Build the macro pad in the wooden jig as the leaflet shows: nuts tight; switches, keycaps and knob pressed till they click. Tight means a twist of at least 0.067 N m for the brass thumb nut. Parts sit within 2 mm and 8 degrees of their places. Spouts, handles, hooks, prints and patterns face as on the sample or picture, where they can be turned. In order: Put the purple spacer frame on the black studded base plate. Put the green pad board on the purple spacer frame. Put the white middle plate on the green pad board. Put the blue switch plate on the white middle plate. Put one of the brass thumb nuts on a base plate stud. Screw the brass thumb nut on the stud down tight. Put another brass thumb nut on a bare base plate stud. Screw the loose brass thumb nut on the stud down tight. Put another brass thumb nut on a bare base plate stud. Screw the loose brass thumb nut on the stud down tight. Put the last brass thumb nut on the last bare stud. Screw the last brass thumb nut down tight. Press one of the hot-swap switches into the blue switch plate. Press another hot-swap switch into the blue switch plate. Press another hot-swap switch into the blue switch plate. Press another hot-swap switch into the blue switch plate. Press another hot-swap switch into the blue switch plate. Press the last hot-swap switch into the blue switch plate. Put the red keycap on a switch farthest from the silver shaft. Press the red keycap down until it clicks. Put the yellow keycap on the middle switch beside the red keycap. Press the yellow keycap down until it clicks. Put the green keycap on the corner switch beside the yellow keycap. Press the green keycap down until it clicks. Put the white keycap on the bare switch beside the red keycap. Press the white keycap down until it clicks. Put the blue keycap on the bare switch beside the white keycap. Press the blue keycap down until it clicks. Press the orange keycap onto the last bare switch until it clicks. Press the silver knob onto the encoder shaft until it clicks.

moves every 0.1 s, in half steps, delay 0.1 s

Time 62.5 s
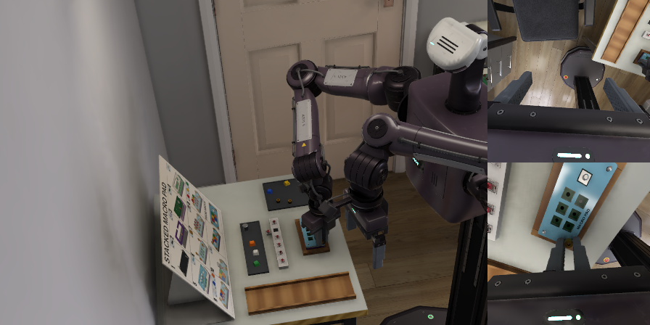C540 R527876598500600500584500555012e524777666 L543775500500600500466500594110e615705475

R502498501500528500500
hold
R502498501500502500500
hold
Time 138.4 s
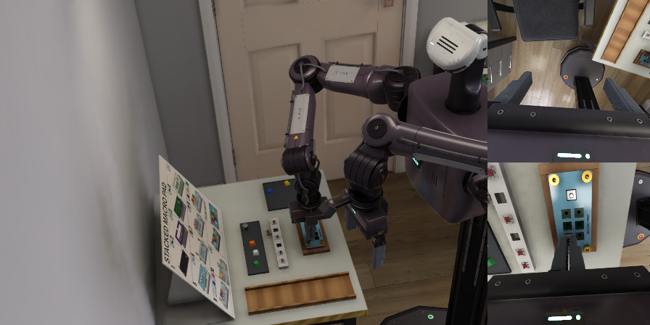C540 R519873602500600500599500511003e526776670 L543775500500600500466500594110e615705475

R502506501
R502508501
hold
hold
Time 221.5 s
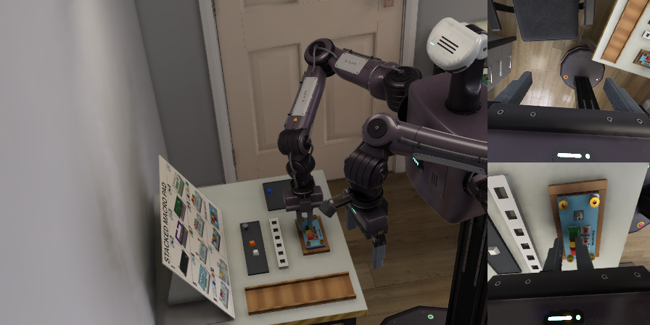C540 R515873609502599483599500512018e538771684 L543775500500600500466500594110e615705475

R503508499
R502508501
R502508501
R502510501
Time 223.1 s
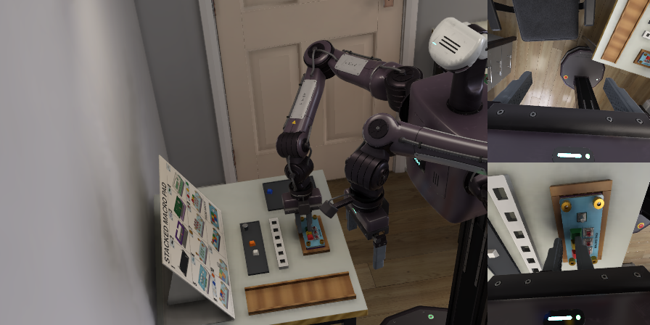C540 R515875609503599483599499512018e536772682 L543776500500600500466500594110e614705475

R502496501
R498478499
R487460494499500502506
R460460481499502502500
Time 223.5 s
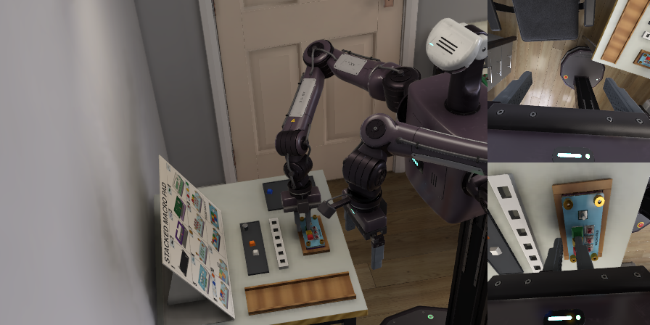C540 R514872609503599483599499512018e537772683 L542776500500600500466500594110e615706475

R427470466e456494459
R402484458500502500500e442494439
R392496455500504500500e439500428
R397508455e446506426
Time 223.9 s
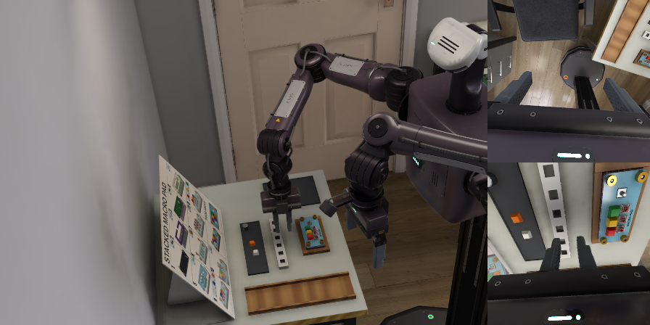C540 R499866603502599483599500511024e529770676 L543775500500600500466500594110e615705475

R408516460499502502500
R437532474499502502500
R471544486
R490540497
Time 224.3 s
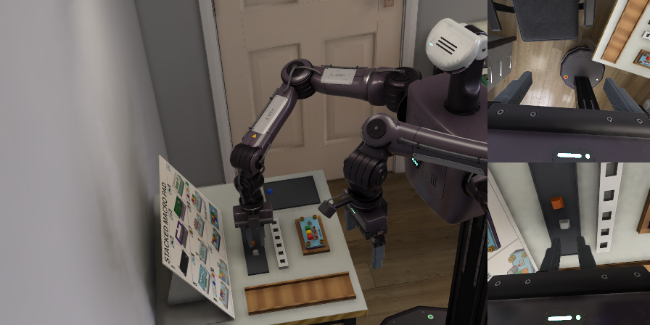C540 R478872594502598483600500508024e520772661 L543775500500600500466500594110e615705475

R498524499
R502510501
hold
hold
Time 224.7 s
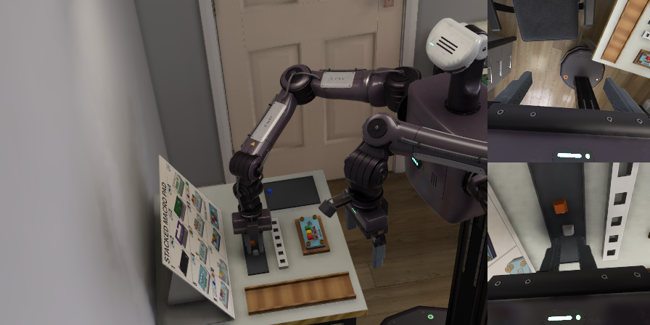C540 R477877594501598482600500508024e519775658 L543775500500600500466500594110e615706475

hold
R504504501
R504508501
R502512501
R502514501
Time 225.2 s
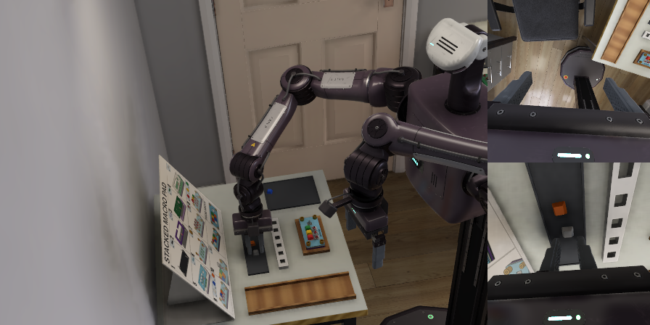C540 R478878594501598482600500508024e519776658 L543775500500600500466500594110e615706475

R502512501
R502506501
R503502499
hold
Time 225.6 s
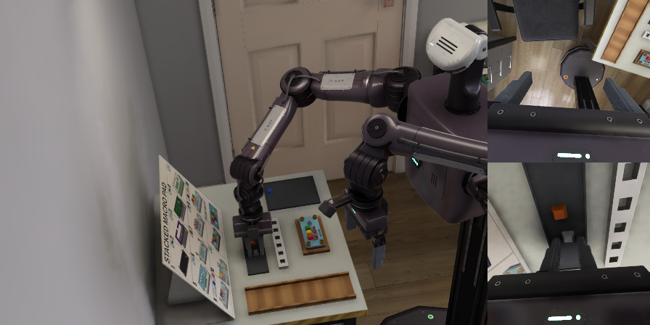C540 R478881594501598482600500508024e519777657 L543775500500600500466500594110e615706475

hold
R502498501500502500497
R502498501500502500496
hold
R502498501500500500497
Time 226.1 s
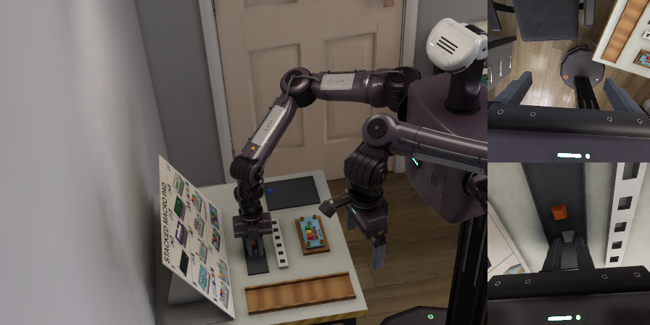C540 R477881594501598482600500507020e519777657 L543775500500600500466500594110e615706475

hold
R502498501502500501497
hold
hold
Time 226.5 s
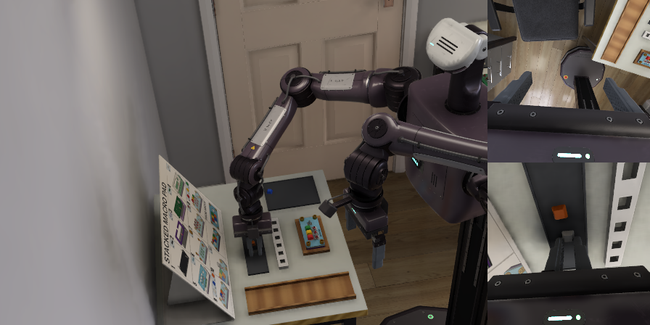C540 R477881594501599483600500507015e519777657 L543775500500600500466500594110e615705475

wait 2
R503498499
R503494499
R503490499
R504484501
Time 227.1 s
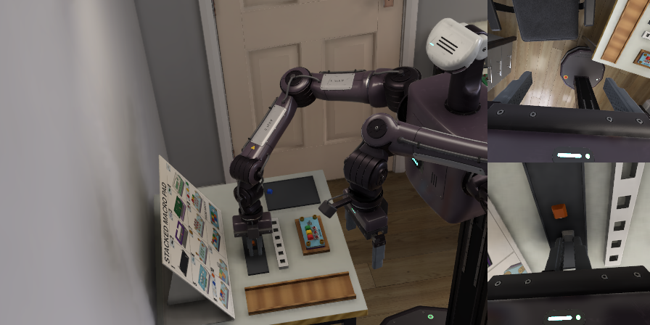C540 R477880594501599483600500507014e518777657 L543775500500600500466500594110e615706475

R506466500
R514450502
R548448507500498500500e514474534
R586456513498496499500e524474550
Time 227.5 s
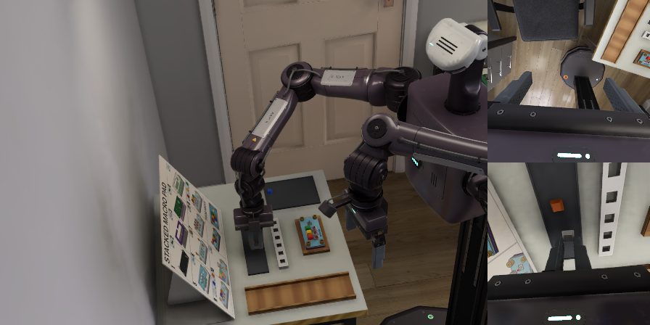C540 R480872594501599483600500508014e519774660 L543775500500600500466500594110e615706475

R610474516500496500500e534488557
R622492520e536500551
R622500518501496498500
R617502516
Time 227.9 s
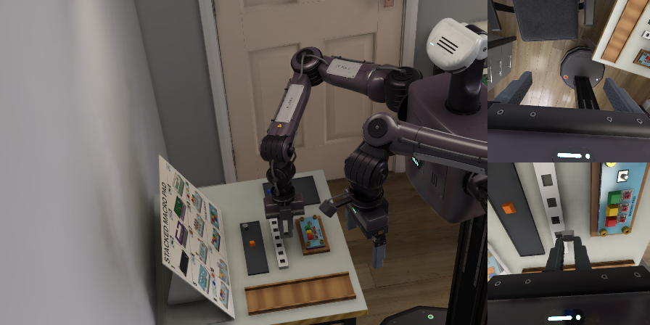C540 R505868598501599483599501510014e527771673 L543775500500600500466500594110e615706475

R597506512500496500500
R572514510
R540518506
R514518502
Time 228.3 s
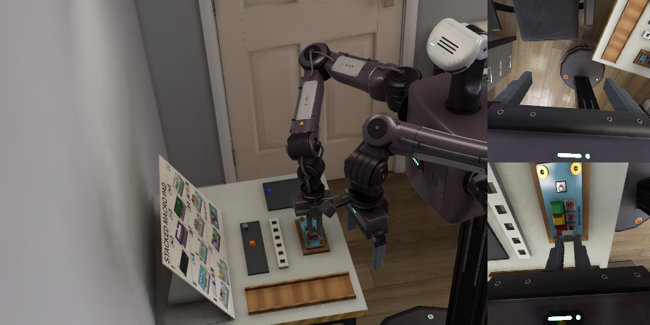C540 R523870601501599483599501512014e534772680 L543775500500600500466500594110e615706475

R503510499
hold
hold
hold
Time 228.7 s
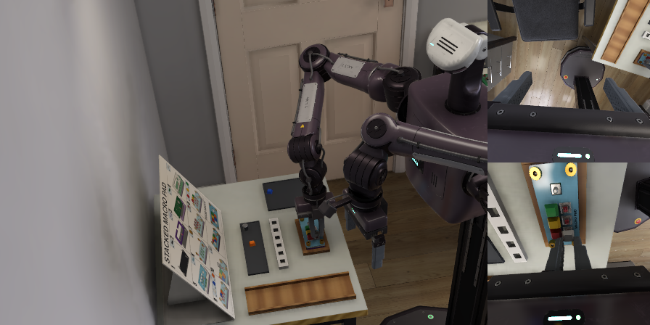C540 R524872601502599483599500512014e534773680 L543776500500600500466500594110e615706475

R503502499
R501506498498500499500
R500506500
R500504500
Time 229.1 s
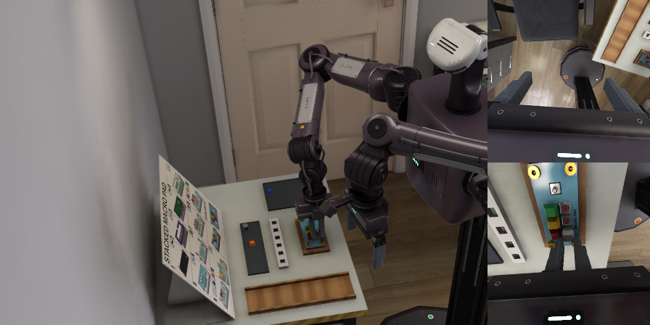C540 R524873601502598483599500512014e534773680 L543775500500600500466500594110e615706475

hold
R503500499
hold
R502502501
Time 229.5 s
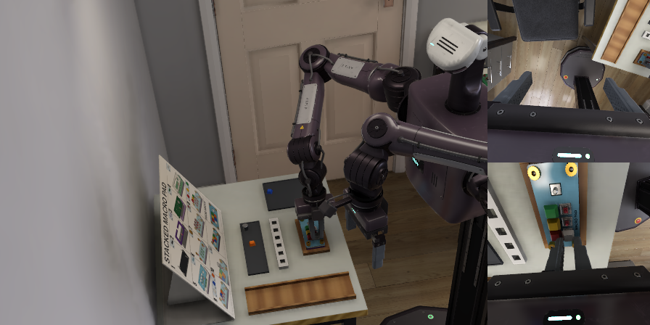C540 R524873601502598482599500512014e534774680 L543775500500600500466500594110e615706475

R502504501500500500497
R502504501
R502502501502500501509
R502500501502500501509
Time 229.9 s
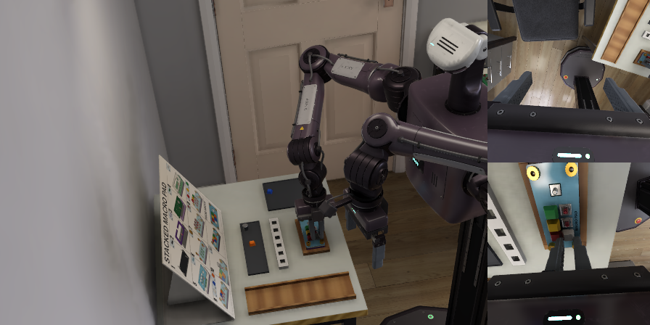C540 R524874601502598482599500512014e534774679 L543775500500600500466500594110e615706475

R502500501500500500509
hold
hold
R502498501500500500510
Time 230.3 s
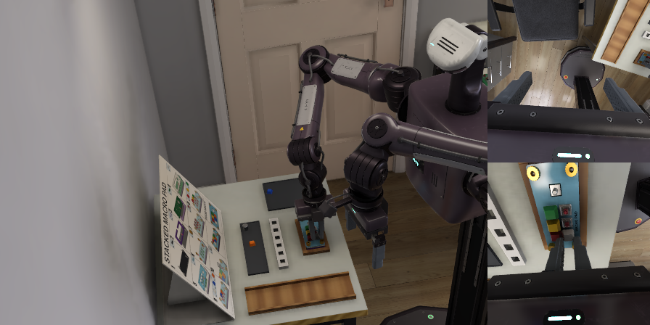C540 R524874601502598483599500512014e533774679 L543775500500600500466500594110e615706475

R502498501500500500504
R503496499500500500497
R503492499
R504488499
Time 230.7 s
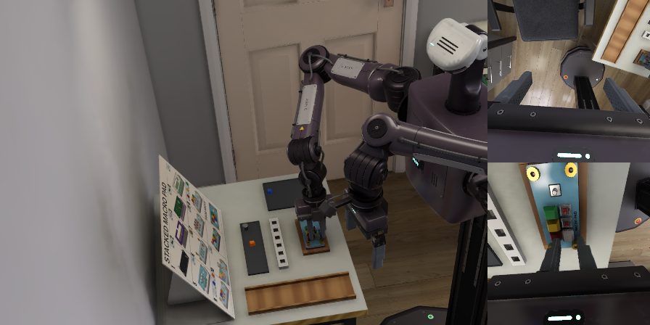C540 R524874601502598483599500512024e533774679 L543775500500600500466500594110e615706475

R515492500500500500496
R522498503
R516504503
R506508500
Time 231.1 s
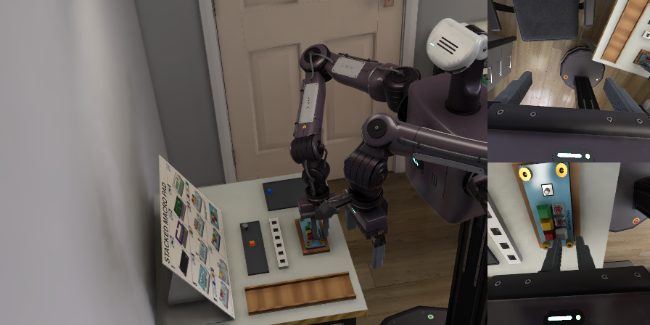C540 R527873601503598483599500512021e534774680 L543775500500600500466500594110e615706475

R503508499500500500497
R501508498
R500510500
R502512501
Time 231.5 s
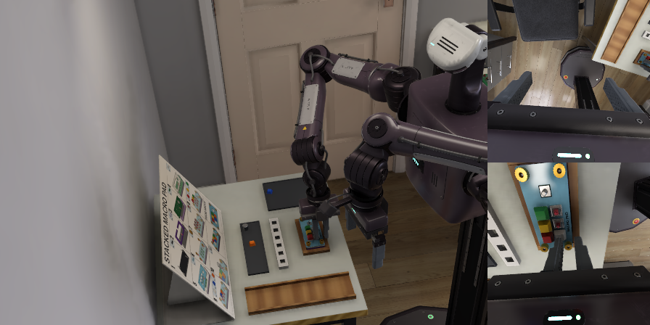C540 R527874601503598483599500512017e534774680 L543775500500600500466500594110e615706475

R502516501
R502520501500500500500
R502522501
R502526501
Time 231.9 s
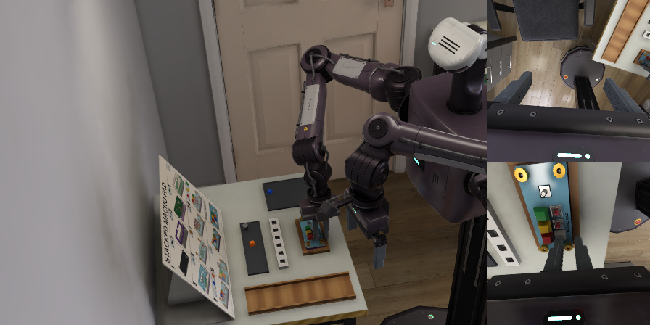C540 R527875601501599483599501512017e534775680 L543775500500600500466500594110e615706475

hold
hold
R502512501
R502496501
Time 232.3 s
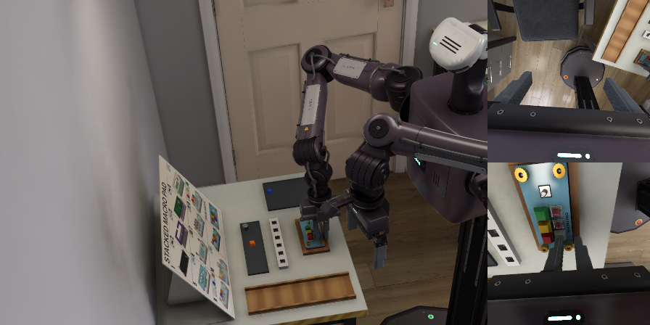C540 R527875601501599483599502512017e534775680 L544776500500600500466500594110e614706475

R498476506
R493460515498502499507
R477462545500506500500
R457472575500510500500
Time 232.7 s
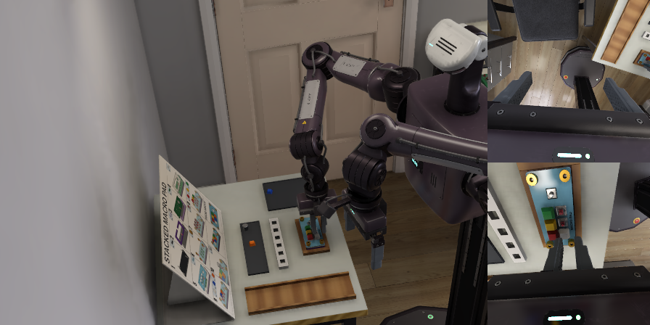C540 R525869604502598483599500511017e536773682 L543776500500600500466500594110e615706475

R443484593500512500500
R437496600500512500500
R432500600500512500500
R434500601500514500500
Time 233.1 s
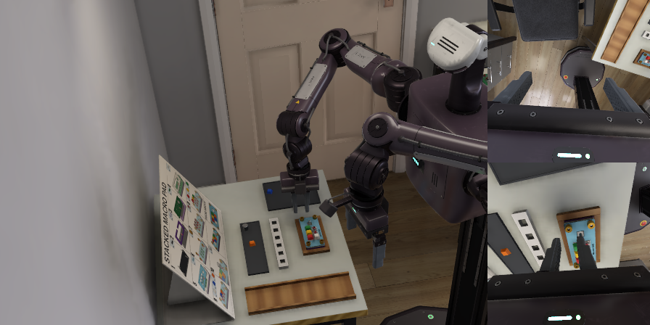C540 R511867625500598483600500502024e549769692 L543775500500600500466500594110e615706475

R437498600500514500500
R439500600500512500500
R439506598502512501500
R444516591502512501500
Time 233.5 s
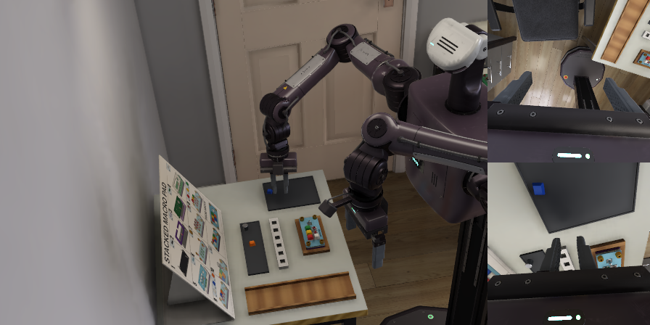C540 R497867648499598482600500492024e555767695 L543775500500600500466500594110e615706475

R462534561500508500500
R480546531500504500500
R494538511501502503500
R502522501
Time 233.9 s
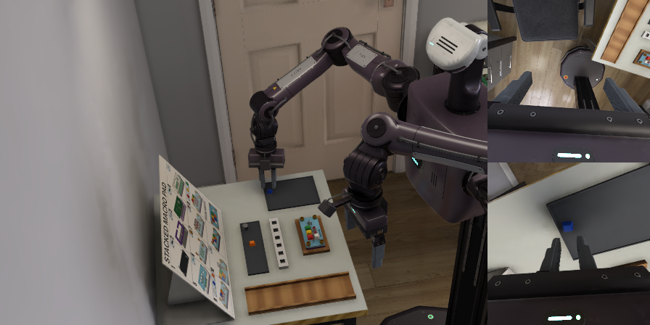C540 R489875660499598482599499487024e551769693 L543775500500600500466500594110e615706475

R504508499
R503502499
hold
hold
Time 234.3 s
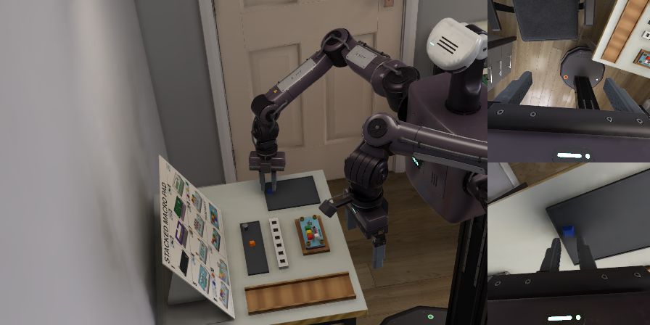C540 R489877660497598482599500487024e551769693 L543775500500600500466500594110e615706475

R503498499
hold
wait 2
R503502499
R503506499500502500500
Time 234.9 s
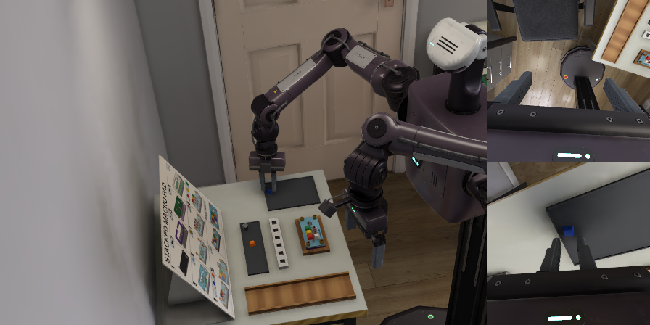C540 R489877660497598483599500487024e551769693 L543775500500600500466500594110e615706475

R503510499
R503512499
R503510499
R502506501
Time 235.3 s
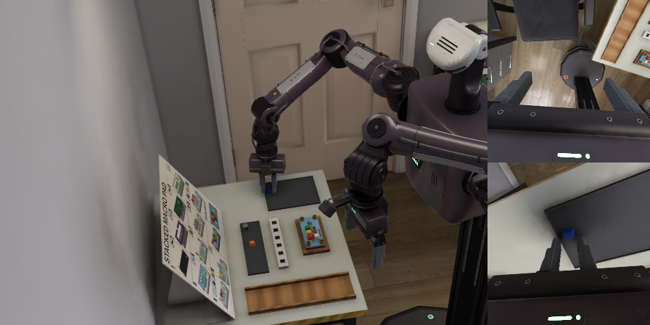C540 R489880660497598482599500486024e550770692 L543775500500600500466500594110e615706475

hold
R504500499
R503498499500500500497
R503498499
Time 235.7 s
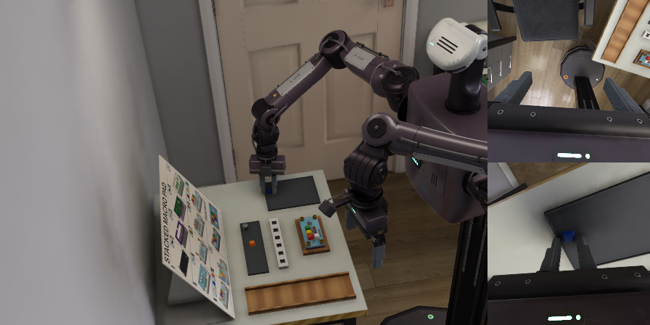C540 R489881660497598482599500486024e550770692 L543775500500600500466500594110e615706475

hold
hold
R503498499502500501496
hold
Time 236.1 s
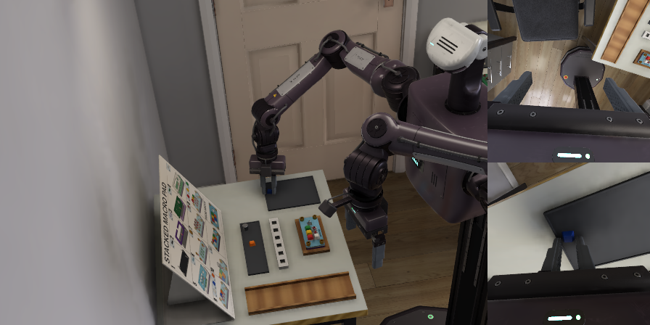C540 R489881660498598483599500486020e549770692 L543775500500600500466500594110e615706475

R503496499500500500497
hold
R503498499500500500497
hold
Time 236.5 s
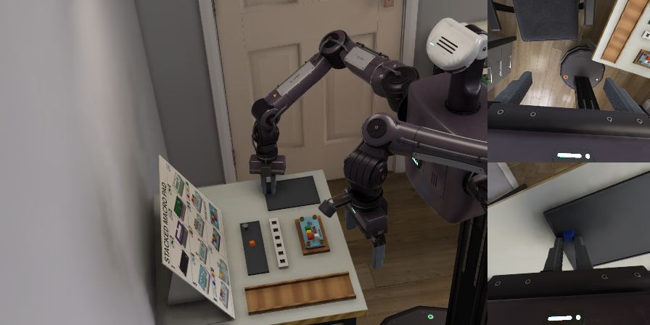C540 R489881660498599483599500486014e549770692 L543775500500600500466500594110e615706475

hold
R503496499
R503492499
R502490501
R500486500
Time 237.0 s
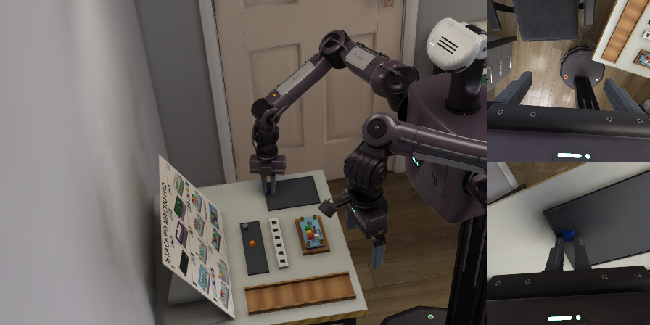C540 R489880660498599483599500486014e550770692 L543775500500600500466500594110e615706475

R503472497
R507456492500498500500
R520446469500496500500
R537448443500492500500
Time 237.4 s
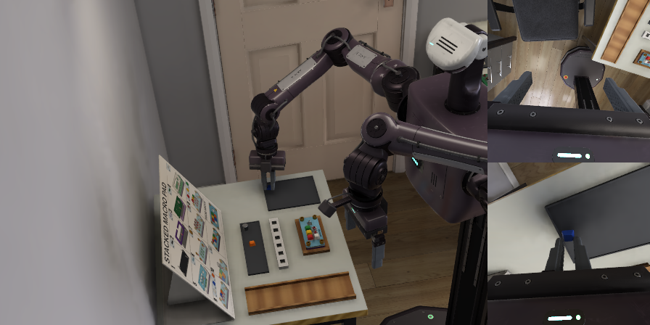C540 R489874659498598483599500486014e552769693 L543775500500600500466500594110e615706475

R550468422500488500500
R560490410500488500500
R562500404500486500500
R561500402500486500500
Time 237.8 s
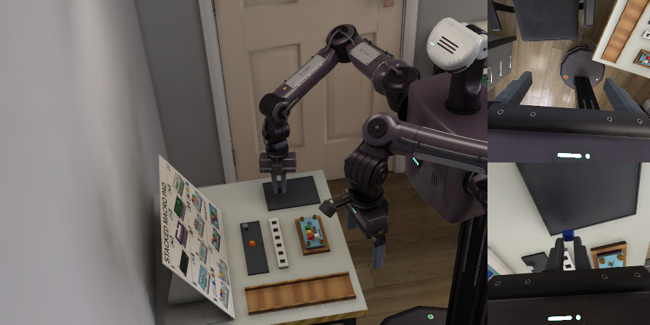C540 R500867643499599483600500494014e554767695 L543775500500600500466500594110e615706475

R562498404500488500500
R562498404500486500500
R561500406498486499500e453514470
R557502413498488499500
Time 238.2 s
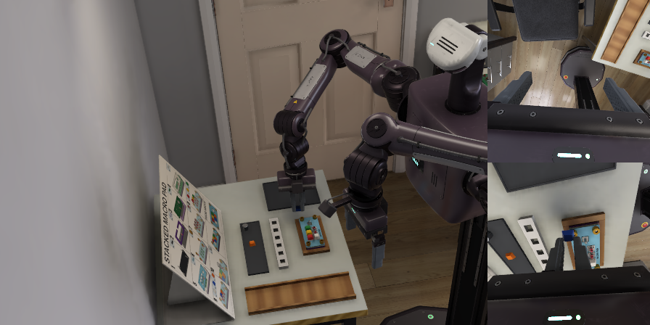C540 R513867622500599483600500504014e548770691 L543775500500600500466500594110e615706475

R544506434500490500500
R531514455
R518518476500498500500
R506516494
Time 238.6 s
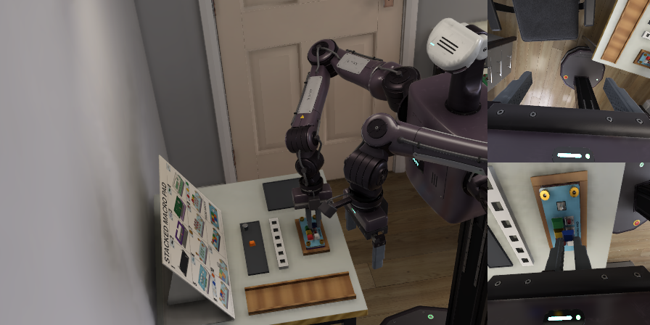C540 R523869606502599483599500512014e539774685 L543775500500600500466500594110e615706475

R502508501
R502502501
hold
hold
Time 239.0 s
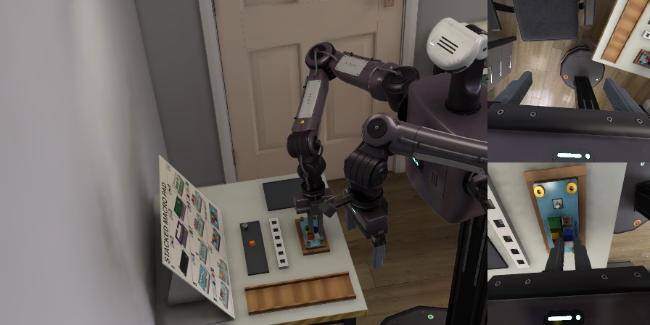C540 R523872606502599483599500512014e538775684 L543775500500600500466500594110e615706475

R503502499
R503504499
R500506500
R500504500
R503502499
